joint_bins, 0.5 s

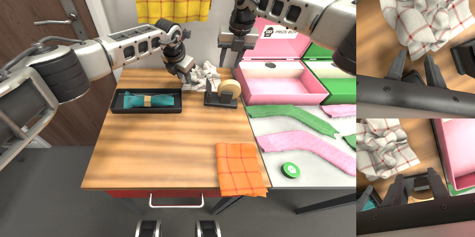R joints 91 18 -93 45 -90 84 34, 624 -184 922, 9 -1 -100, -13 -99 0, 44. L joints 79 2 -85 45 -101 63 0, 622 -24 860, 27 -26 -93, -68 -73 0, 35. Torso joints 383. Base. Head 0 52. Camera 115 0 1249, 62 0 -79, 0 -100 0

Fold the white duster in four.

127 128 128 127 128 127 129 101 127 126 128 124 129 127 124 81 128 128 128 128 128 128
